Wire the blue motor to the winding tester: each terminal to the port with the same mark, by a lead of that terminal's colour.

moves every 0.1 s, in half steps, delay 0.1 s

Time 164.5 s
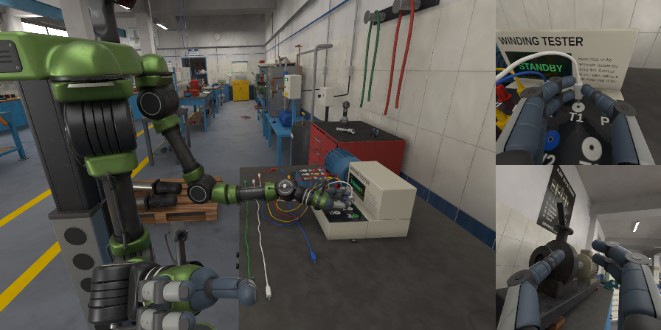C521 R491550292547442433412474460041t500471645i512528647m488528646e419623389 L591621465598511519518511402007t500512644i512487646m488489646e449617489

L497516502
L498518504
L500516503
L498512501
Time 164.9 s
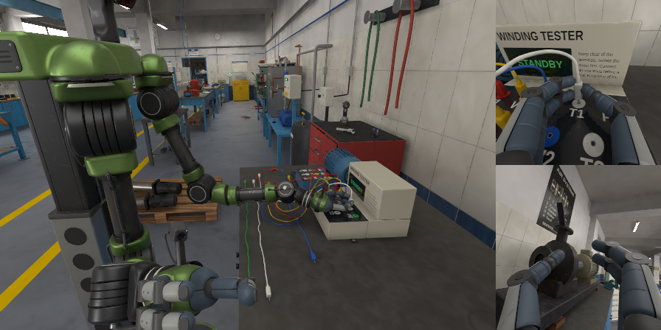C521 R491550292547442433412474460041t500471645i512528647m488528646e419623389 L591623465598511519518511402007t500512645i512487646m488489646e449617489

hold
Lt500481491i500517492m500516492
Lt500479489i500519491m500518491
L498504501501500502500t500477488i500521490m500520490
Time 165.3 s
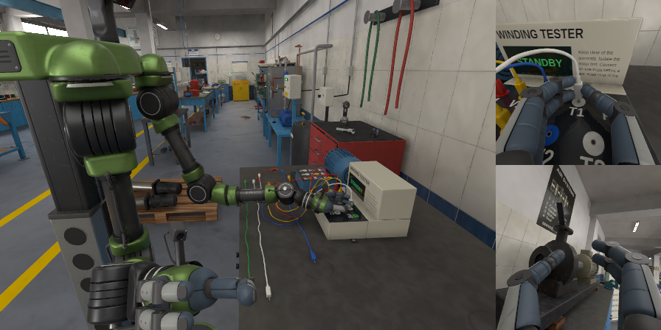C521 R491550292547442433412474460041t500471645i512528647m488528646e419623389 L591624465598510520518511402006t500512644i512487646m488489646e449617489

hold
hold
L497504502
L497506502t500476488i500522490m500521490
L497514502t500476487i500523489m500521489
